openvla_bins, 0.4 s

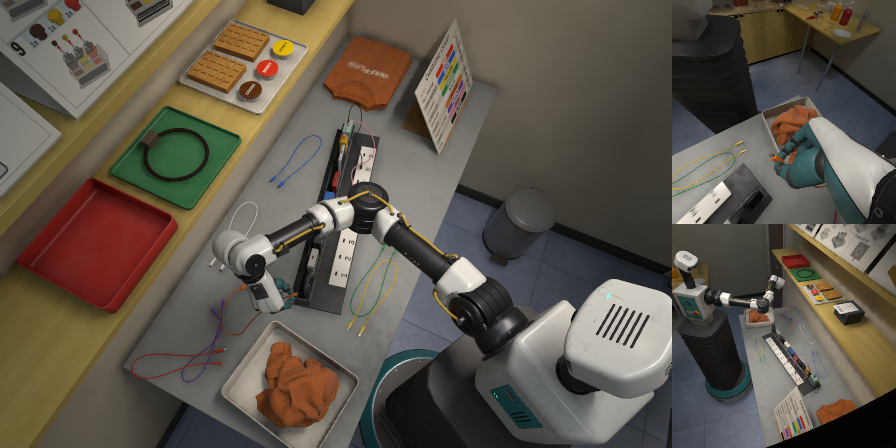R -114 176 1066, 36 13 92, 18 96 -21, 0, tips 15 40 124, 16 57 125, 7 45 63, -10 43 56, -22 42 51. Base. Camera 1352, 2 -45 -89

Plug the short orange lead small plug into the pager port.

143 129 73 117 147 139 0 128 128 128 128 128 128 128 128 128 128 128 128 128 128 128 128 128 128
